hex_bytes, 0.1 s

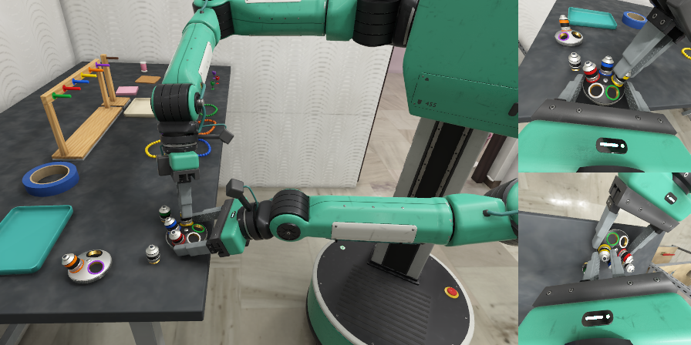R -131 423 488, 6 94 -33, 36 -33 -87, 21. L -118 454 453, -90 40 15, 17 -1 99, 79. Camera 471, 2 56 83, 100 -4 0

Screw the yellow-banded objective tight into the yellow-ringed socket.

7FF7FD80C801804AA0D938008008008008008005DD
